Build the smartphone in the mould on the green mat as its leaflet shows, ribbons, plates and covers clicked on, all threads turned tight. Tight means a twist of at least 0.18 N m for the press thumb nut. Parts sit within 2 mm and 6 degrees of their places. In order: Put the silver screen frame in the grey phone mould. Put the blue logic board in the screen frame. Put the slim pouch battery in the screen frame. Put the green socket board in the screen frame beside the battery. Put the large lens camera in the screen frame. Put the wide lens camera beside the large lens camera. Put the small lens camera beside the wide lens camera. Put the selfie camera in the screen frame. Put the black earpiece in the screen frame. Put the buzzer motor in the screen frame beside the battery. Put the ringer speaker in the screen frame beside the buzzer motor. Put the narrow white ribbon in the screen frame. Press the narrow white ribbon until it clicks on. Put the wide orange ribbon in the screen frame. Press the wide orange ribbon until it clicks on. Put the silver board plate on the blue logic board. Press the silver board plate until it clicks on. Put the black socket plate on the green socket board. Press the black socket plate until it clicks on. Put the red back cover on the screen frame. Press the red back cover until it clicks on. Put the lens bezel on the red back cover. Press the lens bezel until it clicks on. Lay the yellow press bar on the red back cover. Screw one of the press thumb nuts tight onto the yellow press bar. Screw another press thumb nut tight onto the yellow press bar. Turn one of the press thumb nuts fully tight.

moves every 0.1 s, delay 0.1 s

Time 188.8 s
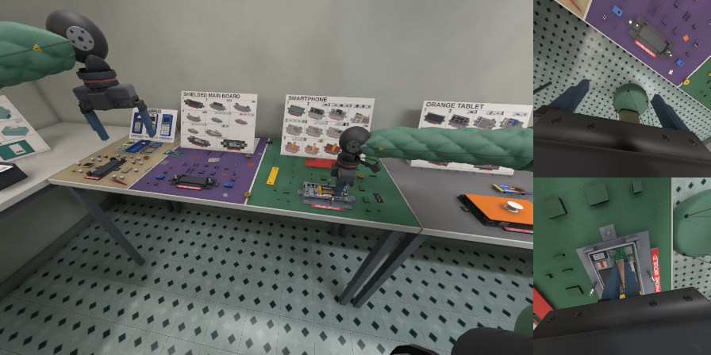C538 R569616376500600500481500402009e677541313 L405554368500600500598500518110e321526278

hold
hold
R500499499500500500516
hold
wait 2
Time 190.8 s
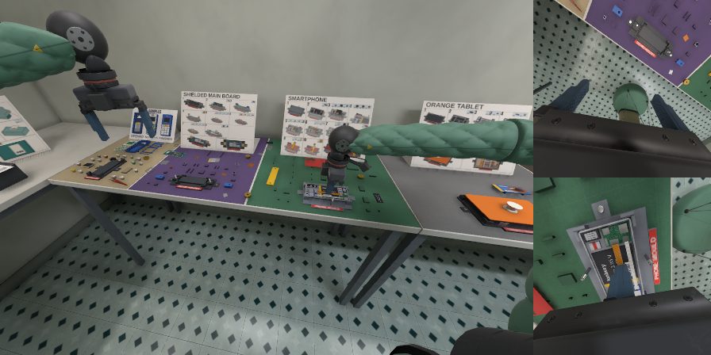C538 R561616377500600500481500402000e672538321 L405555368500600500598500518110e321526278

R500507499
hold
R500502500
R500498499
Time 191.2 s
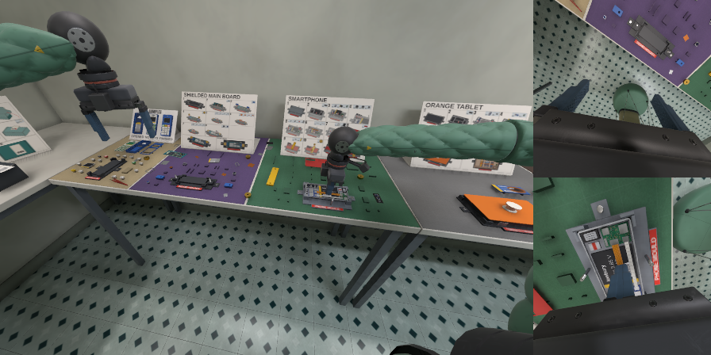C538 R561616378501600500481500402000e671538321 L405555368500600500598500518110e322527278

R500497499
hold
hold
hold
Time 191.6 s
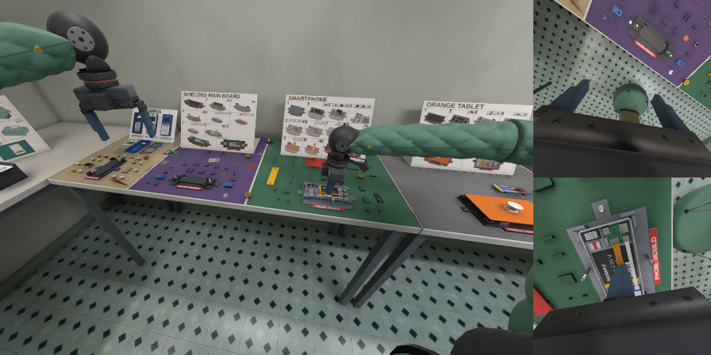C538 R561616377500600500481500402000e672538320 L405555368500600500598500518110e322526278

hold
hold
R500499500
R501499500
hold
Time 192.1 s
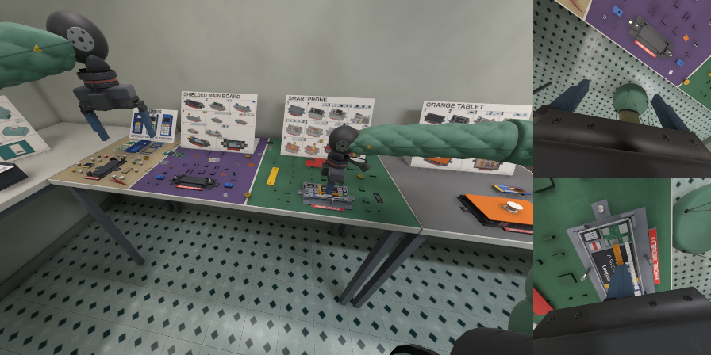C538 R561616377500600500481500402000e672538320 L405555368500600500598500518110e322526278

R500499499
hold
hold
R499496500
R498492501500498500500
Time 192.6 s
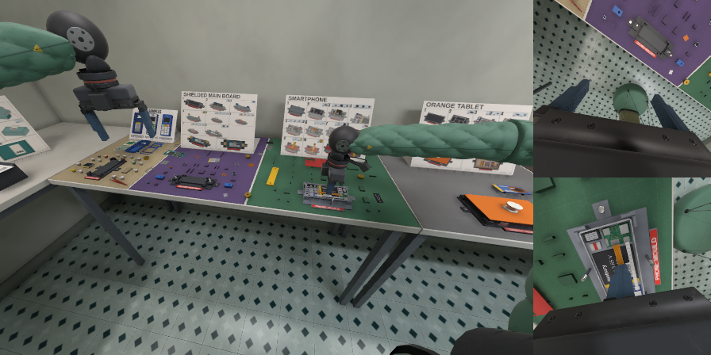C538 R561616378500600500481500402000e672538320 L405555368500600500598500518110e322526278

R493490507500495498500e488492515
R488489515500492496500e479486525
R480489526500487494500e467483537
R473490534500482492500e458483545
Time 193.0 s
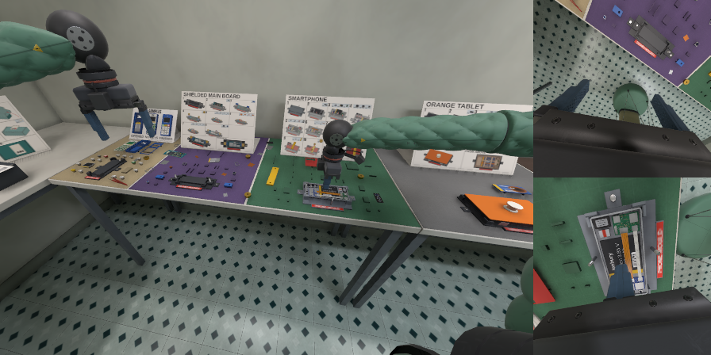C538 R558612383504600500490500400000e668535325 L405554368500600500598500518110e321526278

R467494540501478490500e449484550
R464497545502475490500e442484550
R462498548503474489500e439485548
R463498548504474489500e439489543
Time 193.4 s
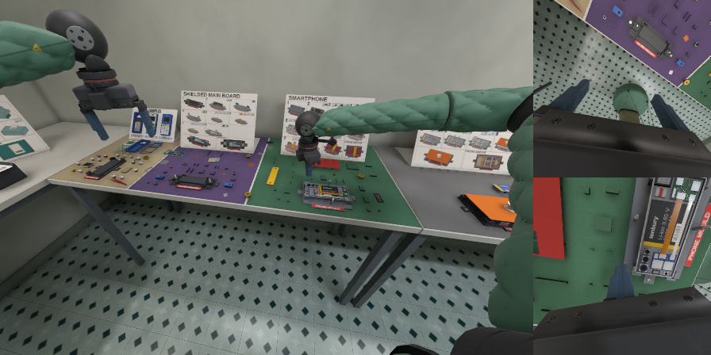C538 R541610403520598506529500404000e642525348 L405555368500600500598500518110e322526277

R463498548505474490500e444493536
R463498548506474490500e444495532
R463498548507474491500e447497528
R464498548508474492500e452499523
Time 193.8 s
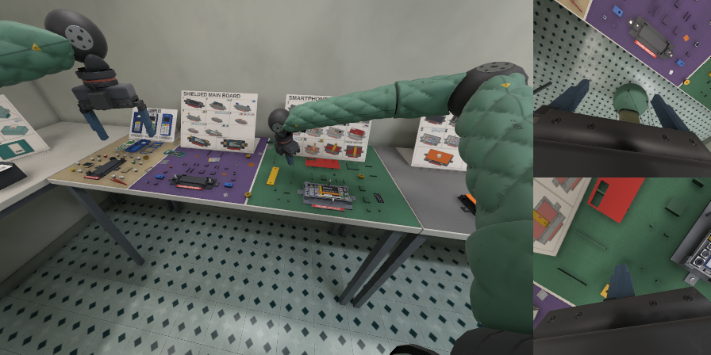C538 R525610424529593522563499422000e620522361 L406555368500600500598500518110e322526277

R465498548509474493500e455501520
R466498548510475494500e459503517
R472498550509478495500
R478498552508481496500
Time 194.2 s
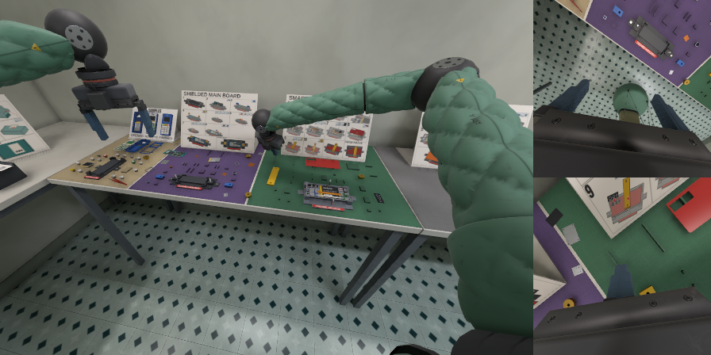C538 R511610446526586543586499449000e604521367 L406555368500600500598500518110e322526277

R487498554507486498500
R495499555505490499500
R504501553
R508504547502498501500
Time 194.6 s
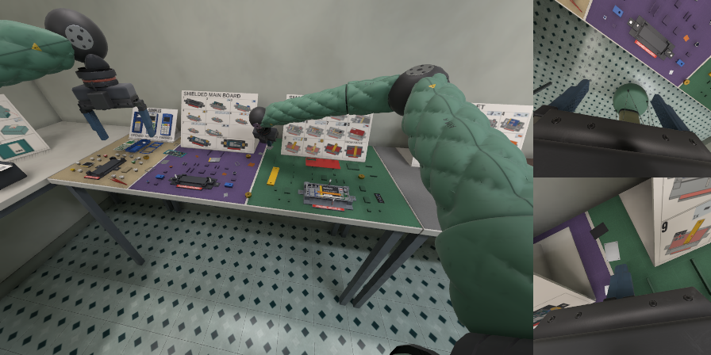C538 R507611469522583551593499463000e595526371 L406554367500600500598500518110e322526277

R509506538e481517508
R507507525
R505506514501500500500
R504505506
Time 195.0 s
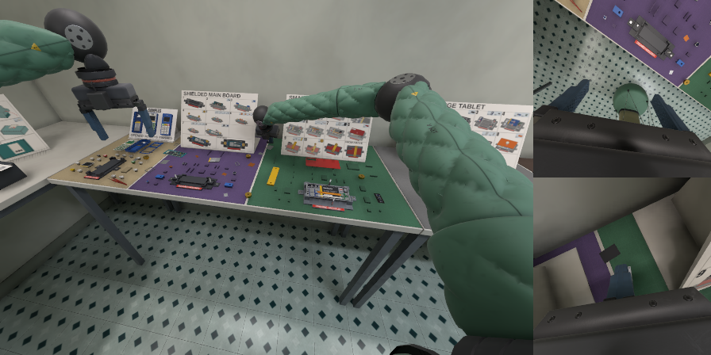C538 R509614481521583552593500463000e591529373 L406555367500600500598500518110e322526277

R502502501
hold
hold
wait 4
R502498499
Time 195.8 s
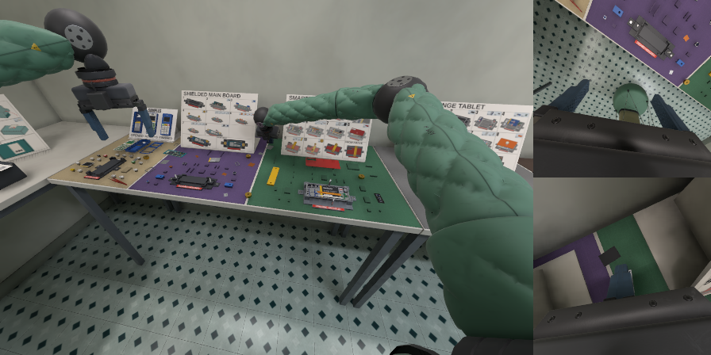C538 R509615482521582553593500463000e591531373 L406555367500600500598500518110e322526277

hold
R502498499
hold
hold
R500499499500496500500
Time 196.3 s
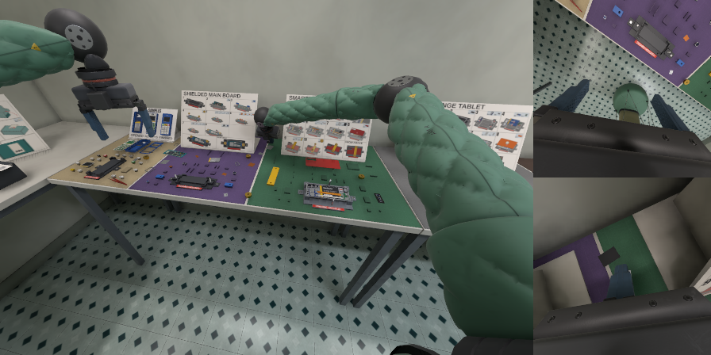C538 R510615482521582553593500463000e591530373 L406555367500600500598500518110e322526277

R499499499500492500500
R498500500500490500500
R498502500500489500500
R498504499500491500500
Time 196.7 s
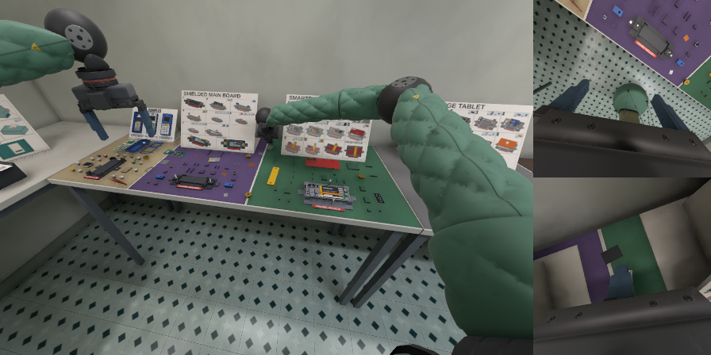C538 R509616482515582555597500475000e593531373 L406555367500600500598500518110e322526277

R499504499500494500500
R499504499
R501503499500499501500
R501502499
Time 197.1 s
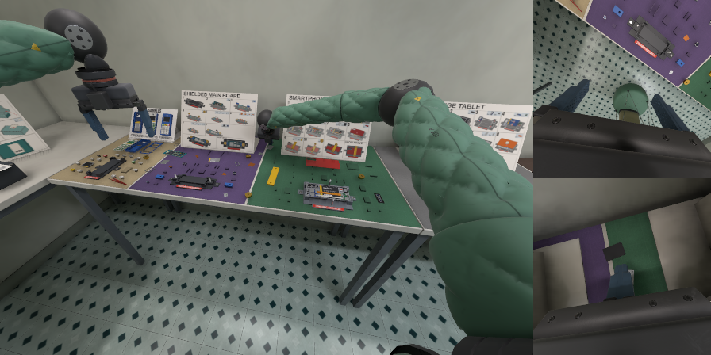C538 R508618482510583556598500482000e595533372 L406555367500600500598500518110e322526277

hold
R501499499
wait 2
R501501499
R501503499
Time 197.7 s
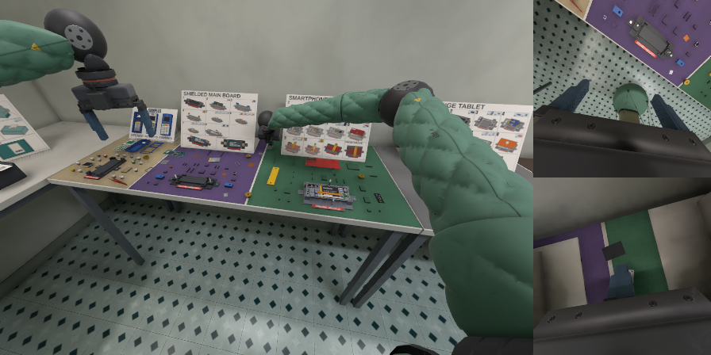C538 R508619482510583556598500482000e595533372 L406555367500600500598500518110e322526277

R501502499
hold
R501501498
R501501497
R501501494
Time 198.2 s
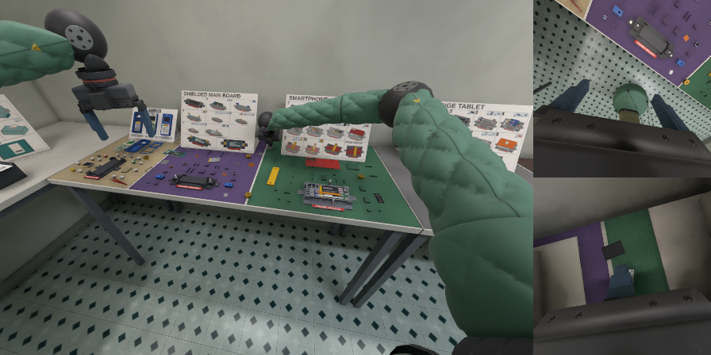C538 R508619482510582556598500482000e595533373 L406555367500600500598500518110e322526277

R501501491
R501501488
R501501486
R500501485
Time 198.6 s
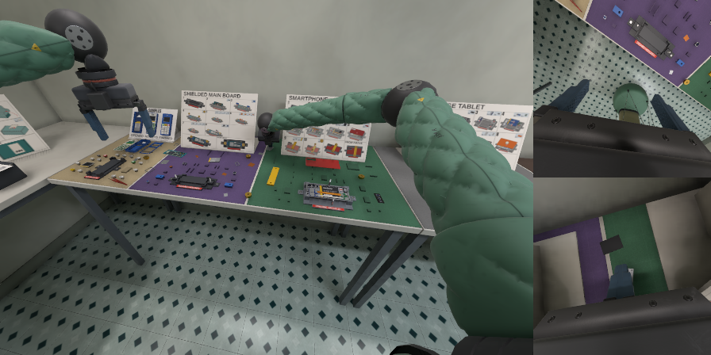C538 R508619477510582556598500482000e597532372 L406555367500600500598500518110e322526277

R500501483
R500501481
R500501480
R499501479
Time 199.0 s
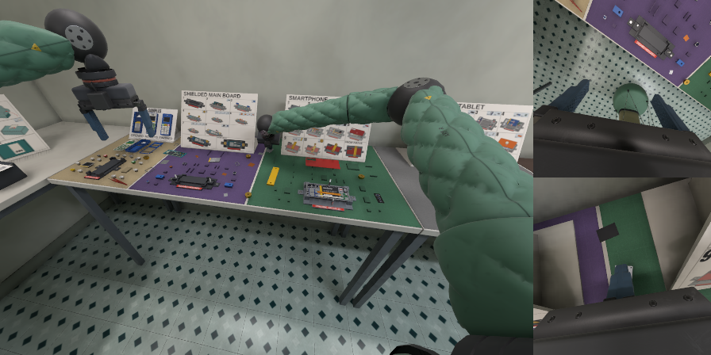C538 R507619470510582556598500482000e601531371 L406555367500600500598500518110e322526277

R498501479
R498501478
R497501478e497500501
R497501477e497500501
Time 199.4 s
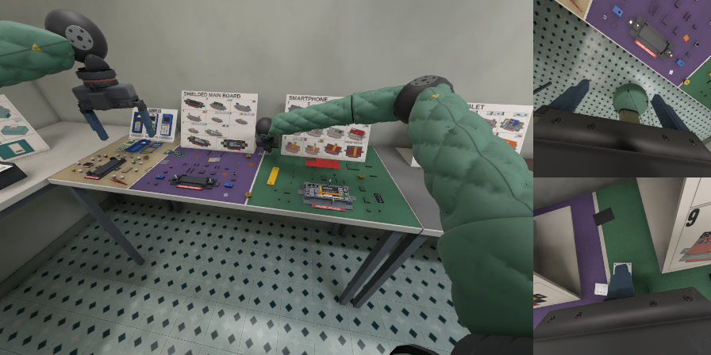C538 R506619463510582556598500482000e603530370 L406555368500600500598500518110e322526277

R497501478e497501501
R497501479
R496501479
R495501480
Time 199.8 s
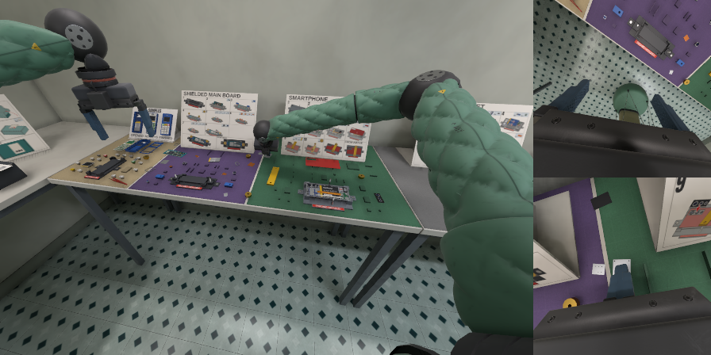C538 R504619453510582556598500482000e604527369 L406554368500600500598500518110e322526277

R495501481
R496501482
R497501483
R497501485
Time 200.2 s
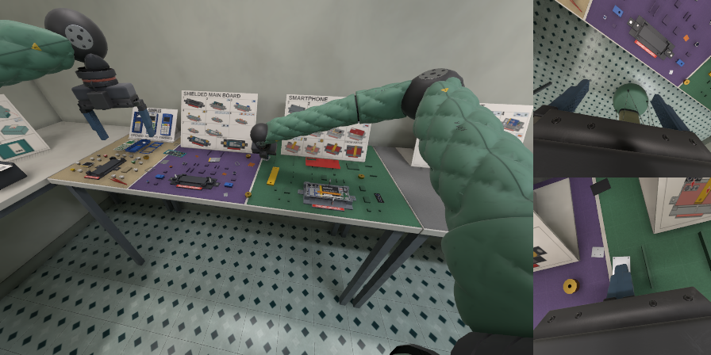C538 R502619446510582556598500482000e605526368 L406554368500600500598500518110e322526277

R497501486
R498501488
R498501491
R499501494
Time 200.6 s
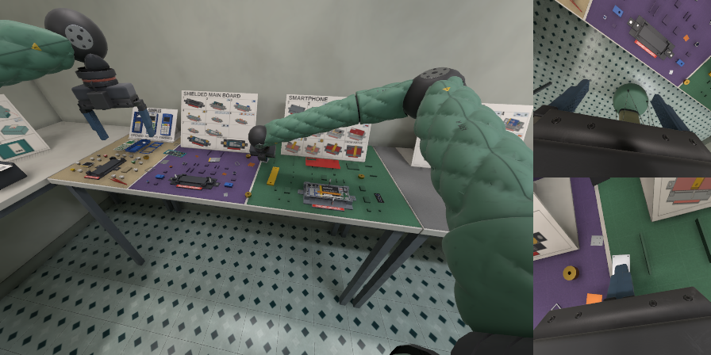C538 R501619441510582556598500482000e605526368 L406554368500600500598500518110e322526277

R500500495
R500498497
R501496499
R501495500
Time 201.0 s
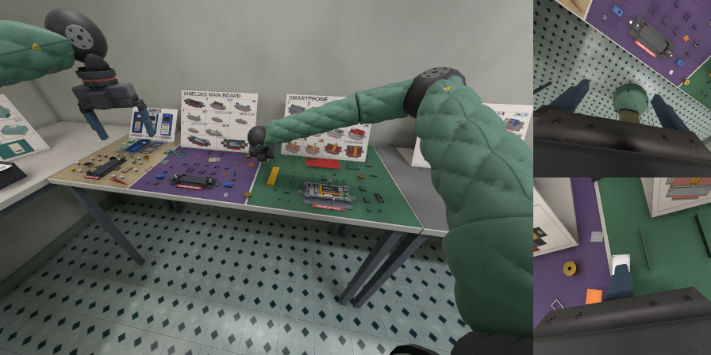C538 R500619440510582556598500482000e605525368 L406554368500600500598500518110e322526277

hold
hold
hold
R502496499497501500500
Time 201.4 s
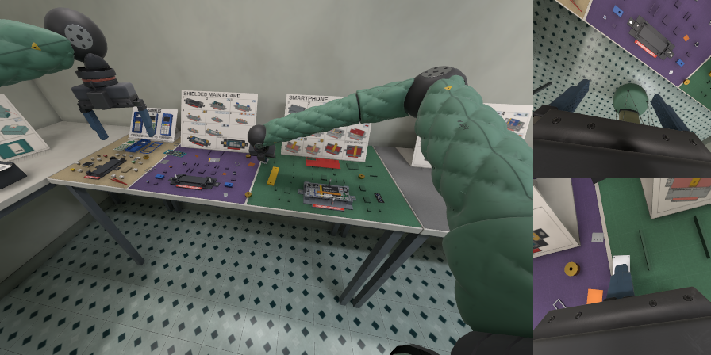C538 R500618440510583556598500482000e605525368 L406554368500600500598500518110e322526277

R504494500493503501500
R509493502485507504500
R513494502476511507500
R516496503471513509500
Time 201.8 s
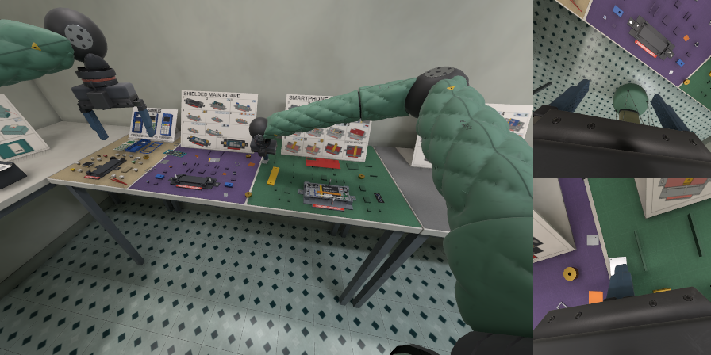C538 R503616440510591540597500475000e606525368 L406554368500600500598500518110e322526277

R515499503471513510500
R512499502477510509500e497520505
R507500500487506506500
R504499499494503503500
